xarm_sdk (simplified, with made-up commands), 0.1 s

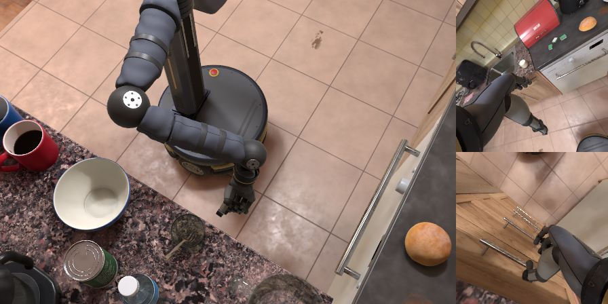R 373 -618 916, -11 -89 -44, 6 43 -90, 25, tips 16 20 106, 17 75 108, 7 44 71, -10 40 66, -21 39 59. L 437 -53 1332, 0 0 -100, -100 0 0, 96, tips 15 12 123, 21 -106 124, 4 -106 125, -13 -107 122, -28 -104 102. Camera 563 -900 2063, -20 37 -91, 91 42 -3
right.set_servo_cartesian([372.7, -617.9, 915.6, -116.0, 0.0, 172.8])
right.set_gripper_position(217)
right.move_thumb(16.2, 19.8, 106.4)
right.move_index(16.6, 74.9, 107.6)
right.move_middle(6.6, 43.8, 71.4)
right.move_ring(-10.0, 40.4, 65.6)
right.move_little(-21.0, 39.3, 59.2)
left.set_servo_cartesian([437.5, -53.4, 1331.9, 180.0, 0.1, -90.0])
left.set_gripper_position(850)
left.move_thumb(15.0, 12.0, 123.1)
left.move_index(21.1, -105.6, 124.2)
left.move_middle(4.0, -106.2, 125.3)
left.move_ring(-12.6, -106.9, 121.5)
left.move_little(-28.2, -104.4, 102.2)

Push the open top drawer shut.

right.set_servo_cartesian([376.6, -588.3, 927.3, -116.0, 0.0, 172.8])
right.set_gripper_position(240)
right.move_thumb(16.5, 17.9, 105.6)
right.move_index(16.6, 75.9, 107.6)
right.move_middle(6.6, 43.3, 73.9)
right.move_ring(-10.0, 40.5, 65.9)
right.move_little(-20.6, 39.4, 59.4)
left.set_servo_cartesian([437.8, -53.4, 1331.6, 180.0, 0.0, -90.0])
